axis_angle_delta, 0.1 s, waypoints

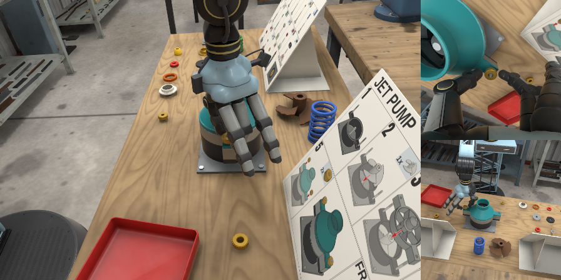R 829 -173 121, -1 0 -100, 40 -91 -1, 34, tips 0 -30 175, 30 115 165, 0 27 177, -30 115 165. Base. Camera 775 -712 536, 2 78 -62, 99 -10 -9

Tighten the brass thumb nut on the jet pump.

position: 0.0 0.1 0.0; gripper: 3.5; thumb: 0.0 -0.1 0.1; index: 0.0 0.3 -0.3; middle: 0.0 0.0 0.0; ring: 0.0 0.3 -0.3
base: 0.0 0.0 0.0
